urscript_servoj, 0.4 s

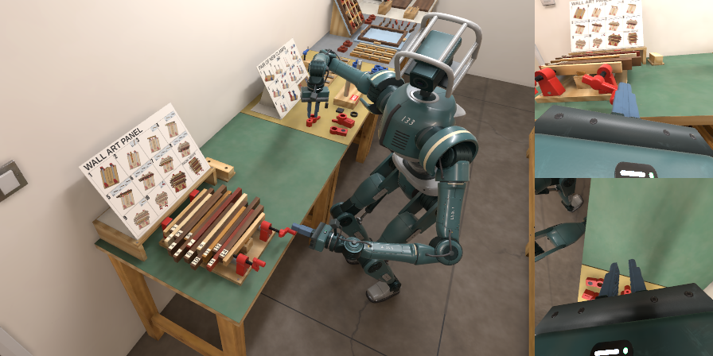R joints 98 69 -74 127 -73 107 -15, 331 -271 223, 0 0 -100, 97 -25 0, 18. L joints 16 41 -29 93 -42 20 -112, 566 174 70, 73 -69 1, -65 -69 -30, 0. Torso joints 320. Base. Camera 907 915 1059, -22 -70 -68, -95 30 1
servoj([1.7179, 1.2079, -1.2937, 2.2218, -1.2673, 1.8603, -0.2556]) # right
rq_move(213) # right
servoj([0.2859, 0.7134, -0.5079, 1.6244, -0.7386, 0.3435, -1.9555]) # left
rq_move(255) # left
set_torso([0.320])
set_base([0.000, 0.000, 0.0000])

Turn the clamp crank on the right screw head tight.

servoj([1.7177, 1.2086, -1.2939, 2.2227, -1.2676, 1.8600, -0.2554]) # right
servoj([0.3829, 0.5832, -0.4159, 1.2418, -0.7155, 0.6258, -2.0963]) # left
set_base([0.000, 0.000, -0.0002])
